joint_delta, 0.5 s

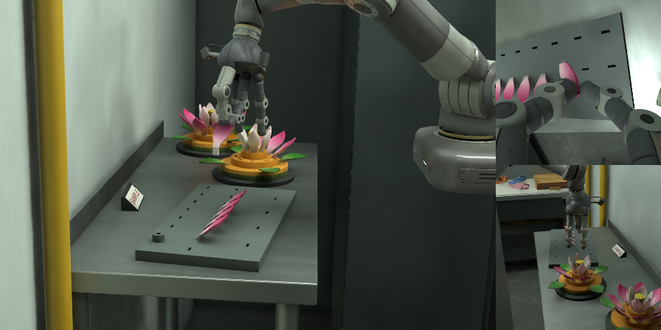R joints -47 56 -92 110 39 114 19, 579 -18 180, 19 35 -92, -44 -81 -40, 1, tips 0 -14 176, 30 109 169, 0 10 178, -30 109 169. Torso joints 728. Base. Camera 497 1747 527, 2 -97 -25, -100 -3 2

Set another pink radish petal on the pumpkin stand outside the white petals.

R769408772214220569157499t500504499i500500500m500494498r500500500 B500500500
